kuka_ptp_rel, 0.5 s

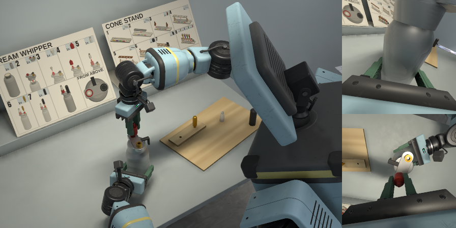R joints 124 11 -93 61 -81 93 -121, 599 -64 223, 0 1 -100, 14 99 1, 25. L joints 70 15 -52 65 116 -51 101, 582 -50 67, 7 -97 -23, -100 -8 0, 76. Torso joints 434. Base. Camera 24 937 1227, 31 -71 -64, -92 -39 -2

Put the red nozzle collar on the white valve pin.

R: PTP_REL {A1 1.98, A2 -0.42, A3 -4.26, A4 -0.23, A5 3.52, A6 -2.27, A7 62.03}
R: GRIP(0.0)
L: PTP_REL {A1 -0.11, A2 -0.12, A3 0.01, A4 -0.27, A5 0.05, A6 -0.06, A7 -0.21}
L: GRIP(66.6)
SET_torso({t1 0.8})
